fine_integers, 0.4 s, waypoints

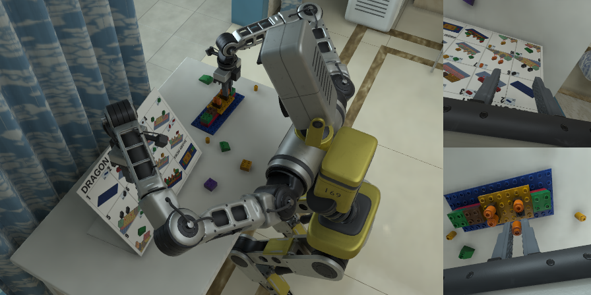R 426 -230 88, -1 1 -100, -5 -100 -1, 15. L 400 320 301, 0 0 -100, -13 99 0, 53. Base. Camera -128 811 1274, 30 -54 -79, -88 -48 0
42648,-22958,8841,-31319,813,157,1491,40001,31985,30086,2033,-31302,-6,5286,0,0,0

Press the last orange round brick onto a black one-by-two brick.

43262,-23742,7399,-31343,806,81,0,39989,32014,30087,2033,-31297,-9,5287,-7,4,2
